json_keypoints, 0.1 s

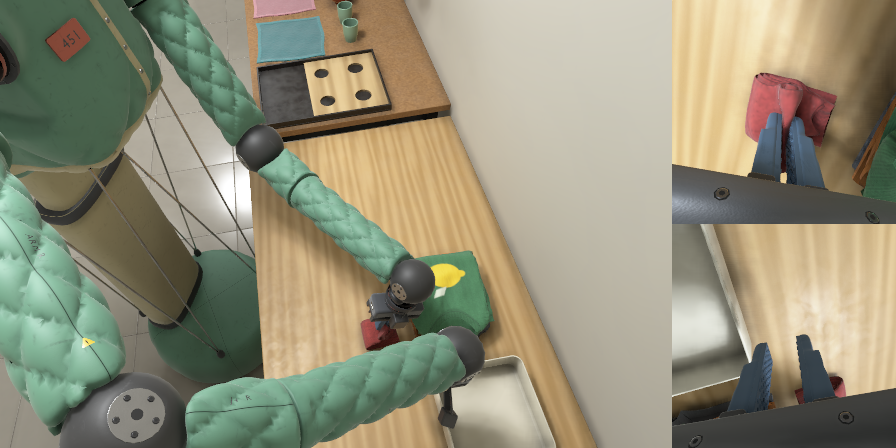R 820 -328 119, -16 -7 -99, -90 -40 17, 24. L 711 -184 54, -25 -11 -96, 88 38 -27, 6. Base. Camera 761 -579 1073, -18 53 -83, 97 23 -6
{"right": {"points": [838.8, -319.7, 237.7, 839.6, -318.9, 115.8, 800.4, -336.3, 123.1]}, "left": {"points": [741.5, -171.6, 169.5, 722.8, -179.4, 50.5, 699.4, -189.4, 57.8]}, "base": [0.0, 0.0, 0.000]}

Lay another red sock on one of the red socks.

{"left": {"points": [747.6, -168.6, 163.2, 726.4, -177.9, 44.7, 704.0, -187.5, 52.2]}, "base": [-0.1, 0.0, 0.000]}
